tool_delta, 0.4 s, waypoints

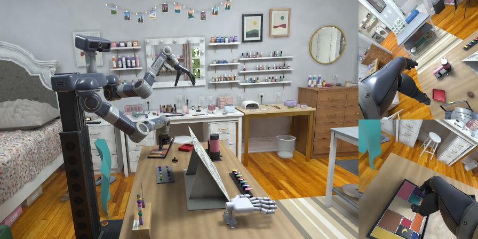R -160 562 1647, -20 97 -12, 11 15 98, 19, tips 15 23 125, 15 71 125, 7 43 73, -10 40 63, -21 39 59. L 30 110 1580, 0 100 0, -100 0 0, 96, tips 15 12 123, 21 -106 124, 4 -106 125, -13 -107 122, -28 -104 102. Base. Camera 595, -1 21 98, 100 5 0

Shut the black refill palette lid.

R503498483500500500501t500499500i500500500m499500501r500500503l500500501 L500500500500500500500 B500500500
